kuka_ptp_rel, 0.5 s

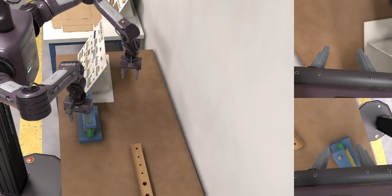R joints 118 38 -115 130 -71 12 92, 360 -127 231, 0 1 -100, -100 6 0, 59. L joints 106 43 -125 86 -66 13 43, 537 282 153, 0 0 -100, -100 0 0, 62. Torso joints 851. Base. Camera 639 -1131 1401, 0 71 -70, 99 8 8

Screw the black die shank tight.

R: PTP_REL {A1 0.81, A2 3.13, A3 -0.98, A4 0.99, A5 -0.58, A6 -0.23, A7 -5.26}
L: PTP_REL {A1 0.01, A2 -0.06, A3 0.03, A4 0.07, A5 -0.04, A6 -0.05, A7 0.11}
